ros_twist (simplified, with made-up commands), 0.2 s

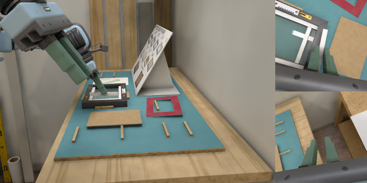R 514 -331 279, 57 -9 -82, -17 -99 -1, 19. L 510 128 84, 44 0 -90, 13 -99 7, 10. Base. Camera 582 -718 384, 6 94 -34, 100 -7 -2

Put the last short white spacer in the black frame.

right_twist: {linear: {x: 0.000, y: 0.000, z: 0.000}, angular: {x: 0.00, y: 0.00, z: 0.00}}
right_gripper: {position: 0.019}
left_twist: {linear: {x: -0.008, y: 0.265, z: 0.013}, angular: {x: 0.10, y: 0.10, z: -0.18}}
left_gripper: {position: 0.000}
cmd_vel: {linear: {x: 0.000, y: 0.000}, angular: {z: 0.00}}
